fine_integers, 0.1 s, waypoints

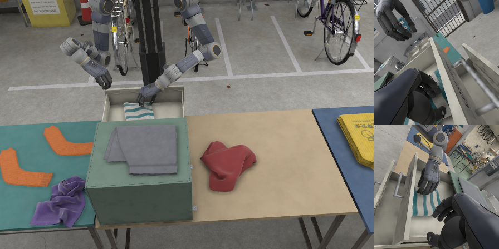R 385 -220 1152, 4 8 -100, 43 90 9, 31, tips 15 24 124, 21 70 125, 4 70 126, -13 70 121, -28 71 110. L 401 -22 1031, 1 -17 -99, -4 98 -17, 26, tips 15 -26 124, 21 -67 125, 4 -67 125, -12 -68 122, -27 -69 109. Base. Camera 1725 131 2181, -70 3 -71, 6 100 -2
38476,-21998,115247,6824,30429,1296,3091,1494,2400,12421,2087,6988,12521,406,6993,12553,-1256,7002,12127,-2771,7135,10960,40146,-2184,103081,-561,31253,-2696,2619,1479,-2610,12443,2108,-6740,12518,408,-6717,12522,-1237,-6805,12181,-2726,-6945,10944,0,0,0

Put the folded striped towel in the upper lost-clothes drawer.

38467,-21956,115202,6813,30436,1289,3108,1496,2337,12448,2062,7007,12485,412,7061,12474,-1253,7060,12110,-2794,7079,10963,40179,-2212,101226,-564,31254,-2701,2583,1492,-2592,12444,2103,-6654,12514,411,-6725,12520,-1235,-6811,12178,-2804,-6796,10945,34,-51,-3
